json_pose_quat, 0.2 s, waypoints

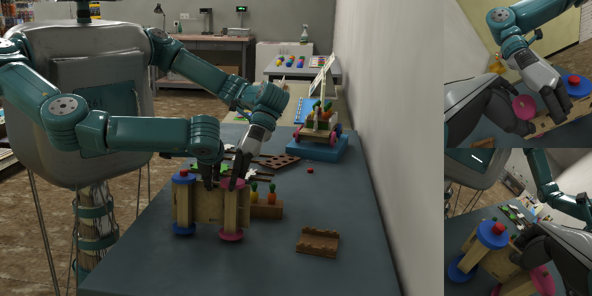R 477 39 975, -13 16 -98, -48 85 20, 5, tips 17 40 122, 24 61 125, 6 59 124. L 540 53 1002, -24 -24 -94, -56 83 -7, 48, tips 15 -4 124, 15 -90 126, 6 -44 72. Base. Camera 1151 -682 1403, -63 71 -32, 75 66 0
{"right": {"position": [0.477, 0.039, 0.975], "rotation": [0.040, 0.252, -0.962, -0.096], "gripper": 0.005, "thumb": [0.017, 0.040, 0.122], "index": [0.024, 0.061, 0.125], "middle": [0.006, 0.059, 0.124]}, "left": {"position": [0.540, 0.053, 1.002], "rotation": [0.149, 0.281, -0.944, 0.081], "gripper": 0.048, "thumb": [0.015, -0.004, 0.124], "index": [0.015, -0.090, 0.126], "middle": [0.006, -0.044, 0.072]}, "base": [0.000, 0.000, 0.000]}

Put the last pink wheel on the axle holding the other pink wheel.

{"right": {"rotation": [0.040, 0.249, -0.963, -0.096], "gripper": 0.000, "thumb": [0.018, 0.048, 0.120], "index": [0.022, 0.056, 0.123], "middle": [0.006, 0.055, 0.123]}, "left": {"position": [0.540, 0.054, 1.005], "rotation": [0.148, 0.283, -0.945, 0.073], "middle": [0.006, -0.044, 0.074]}}
